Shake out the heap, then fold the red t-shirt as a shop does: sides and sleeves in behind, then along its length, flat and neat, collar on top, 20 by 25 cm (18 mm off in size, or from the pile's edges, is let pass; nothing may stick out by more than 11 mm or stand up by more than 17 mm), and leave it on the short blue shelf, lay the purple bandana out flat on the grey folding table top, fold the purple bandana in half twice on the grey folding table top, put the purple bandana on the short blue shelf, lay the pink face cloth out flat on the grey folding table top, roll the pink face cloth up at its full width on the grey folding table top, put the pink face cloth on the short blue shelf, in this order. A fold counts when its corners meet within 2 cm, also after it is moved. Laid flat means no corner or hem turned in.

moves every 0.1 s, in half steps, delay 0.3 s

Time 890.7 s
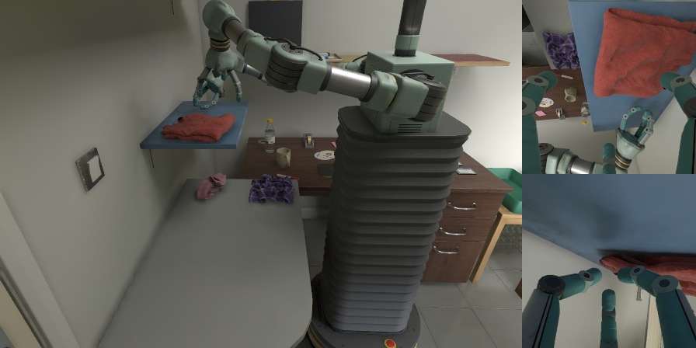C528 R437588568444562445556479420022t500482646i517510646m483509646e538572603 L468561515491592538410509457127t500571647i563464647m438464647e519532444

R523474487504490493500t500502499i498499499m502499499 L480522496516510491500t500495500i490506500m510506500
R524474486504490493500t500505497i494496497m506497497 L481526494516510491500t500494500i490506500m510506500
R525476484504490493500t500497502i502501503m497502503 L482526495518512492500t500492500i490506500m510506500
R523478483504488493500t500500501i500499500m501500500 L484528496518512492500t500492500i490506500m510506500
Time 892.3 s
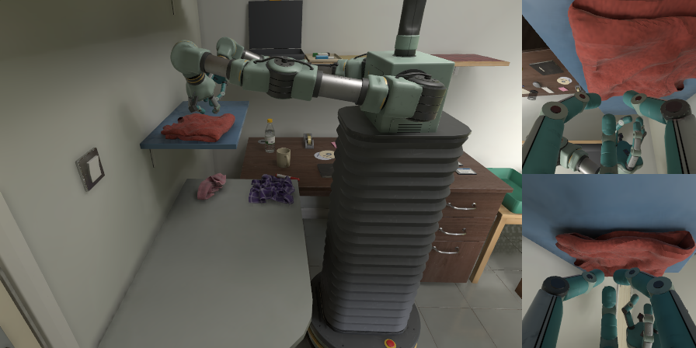C528 R450580557468573439570475433014t500485647i513507646m487507646e535561601 L457577516513579560407531480026t500526647i517491647m484491647e518542461

R517502468503492495500 L512514500t500498500m499499500
R518502467503492495500 L512516500
R517502464503490495500 L512516500
R516504466503490495500 L512516500
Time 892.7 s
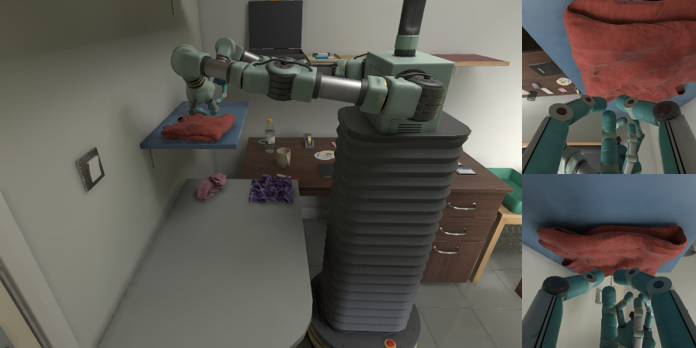C528 R452581552473574439572474436014t500485647i513507646m487507646e534561600 L457580516513579560407531480011t500518646i510494645m490494645e518544462

R516504466503490495500 L512516500
R517504468501492494500 L512516500e500508521
R520504468501492494500 L513516500e500510513
R519506469503492495500 L514516499e499512506
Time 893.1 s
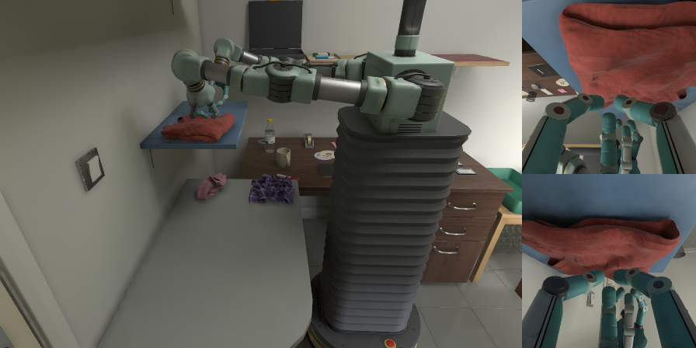C528 R455582546479576439575473440014t500485647i513507646m487507646e533560597 L457583517513579560407531480015t500516647i513492646m487492646e518545463

R521508470503490495500 L514516499e496516498
R521510470503490495500 L514518496e496518495
R522512473 L514516496e493522487
R521516475501496498500 L516518495e491528475
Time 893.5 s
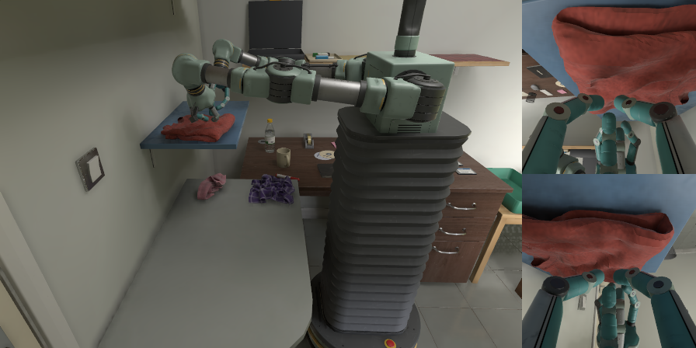C528 R457583541485578439577471443014t500485647i513507646m487507646e532560595 L456586518513579560407531480015t500516647i513492646m487492646e518546465

R519522481 L518516496e492530464
R519524483 L523516496
R517526486 L523512496
R518526487 L523512496
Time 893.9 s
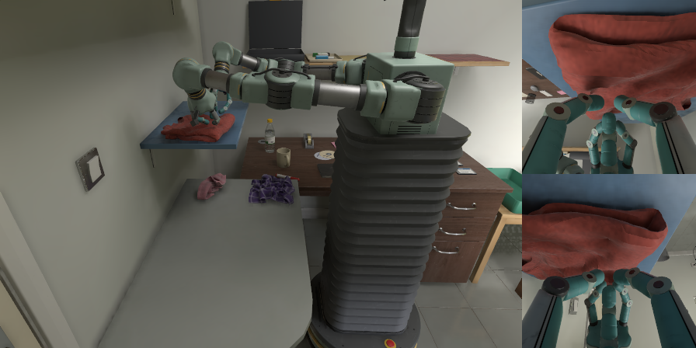C528 R460585538489579439578470446014t500485647i513507646m487507646e531562593 L457589518513579560407531480015t500516647i513492646m487492646e517549461

R521526491 L524514497
R524522493 L526512498
R530518496 L526512498
R532514495 L526510498
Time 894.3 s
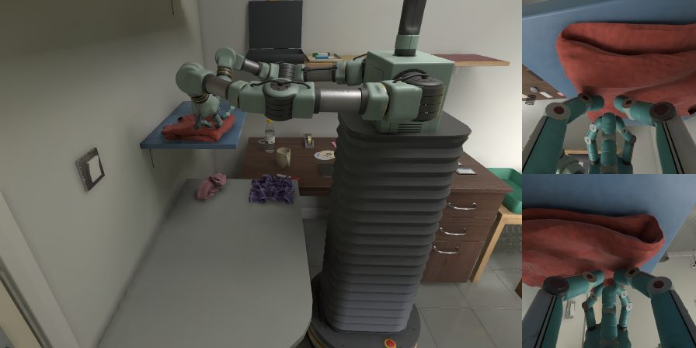C528 R463591535489579439578470446014t500485647i513507646m487507646e532566594 L459592517512579560407530480015t500516647i514492646m487492646e516554453

R530510496 L522508498
R524506497 L520506497
hold
L510498499
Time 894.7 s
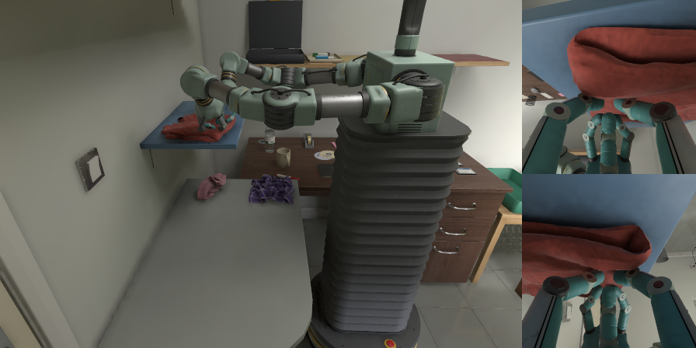C528 R466594534489579439578470446014t500485647i513507646m487507646e534570598 L462594517512579560407530479015t500516647i513492646m487492646e516558447

L507498499
hold
hold
Ri501501501
hold
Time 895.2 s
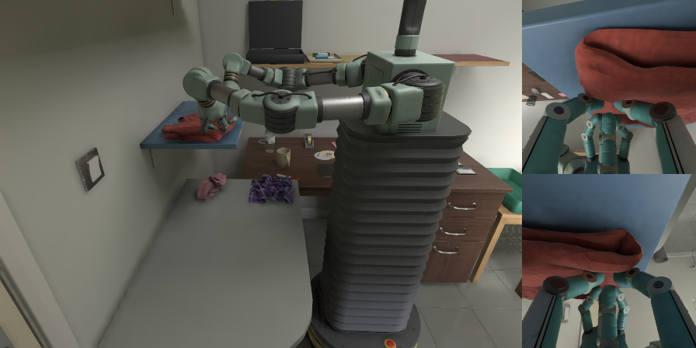C528 R469595534489579439578470446014t500485647i513507646m487507646e536572599 L464595517513579560407530480015t500516647i513492646m487492646e516560445

hold
hold
L506498501
hold
hold
L505496498
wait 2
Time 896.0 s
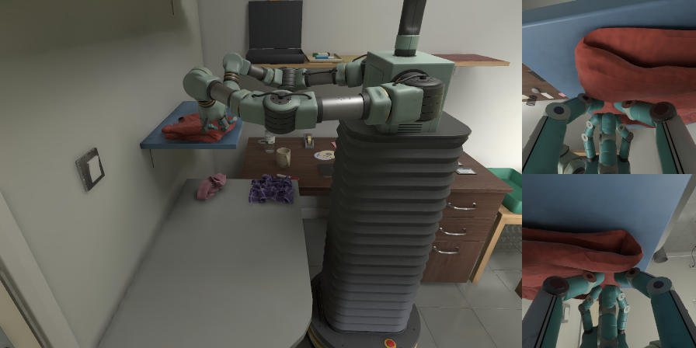C528 R469595534489579439578470446014t500485647i513508647m487507646e536572599 L464595518513579560407530480015t500516647i513492646m487492646e516560445

R504500497 L505498498
L505502498
R504502497 L505504498
R503502499 L505506498
R503502499i500500499 L504506497
L504506497
R504500497 L505506498
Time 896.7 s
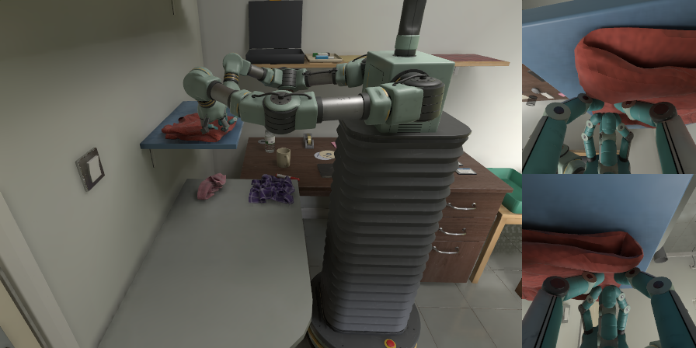C528 R469595534489579439578470446014t500485647i513508647m487507646e536572599 L464596518513579560407530480015t500516647i513492646m487492646e516561445

R504500497 L505506498
Ri501500501 L505506498
R504500497 L504506497
R503500499 L505506498
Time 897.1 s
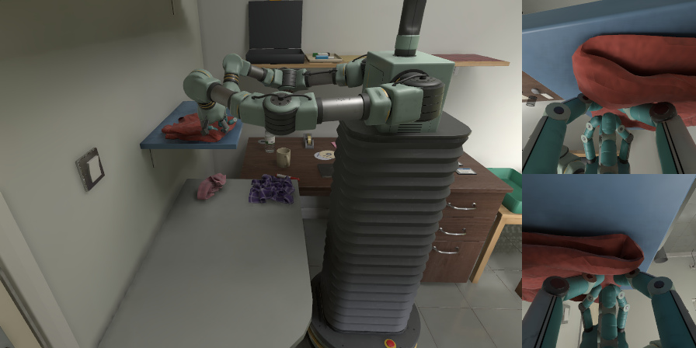C528 R469596534489579439578470446014t500485647i513508646m487507646e536573599 L464597518513579560407530480015t500516646i513492646m487492646e517561445

R503502499i502500501 L505508498
L505506498i501501501
L505504498
Lt500501501
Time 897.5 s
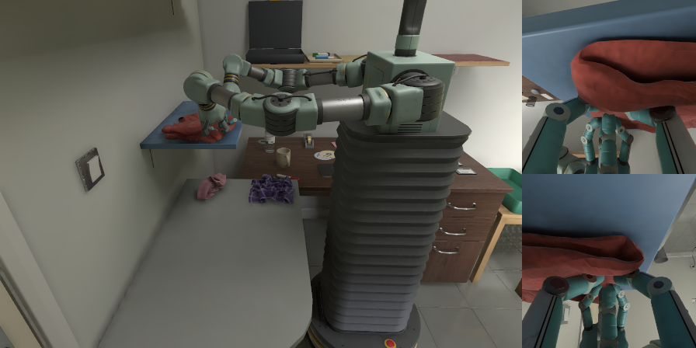C528 R469596534489579439578470446014t500485647i512507646m487507646e536573599 L464598518512579560407530480014t500515646i513492646m487492646e517562445

R504500497 Li502501501
R504502497
Lt500502501i503501501
R503500499i503501502
hold
Li503501501
